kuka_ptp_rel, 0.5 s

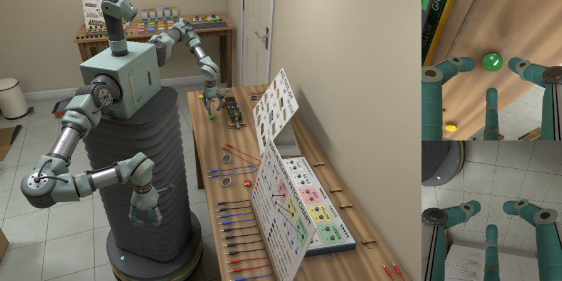R joints 16 74 -30 131 106 -111 157, 302 -384 108, -2 -2 -100, 29 -96 1, 35, tips 0 -25 147, 22 13 147, -22 13 147. L joints 80 101 -120 131 -137 69 -66, 200 462 59, 1 0 -100, 9 -100 0, 50, tips 0 33 147, 29 -17 147, -29 -16 146. Torso joints 432. Base. Camera 838 -1031 1016, -33 74 -58, 93 37 -4

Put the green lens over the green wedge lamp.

R: PTP_REL {A1 -0.09, A2 0.07, A3 0.06, A4 0.10, A5 -0.05, A6 0.08, A7 0.02}
R: GRIP(35.1)
L: PTP_REL {A1 -0.21, A2 -0.25, A3 -0.60, A4 -0.28, A5 -0.30, A6 -0.85, A7 0.60}
L: GRIP(50.3)
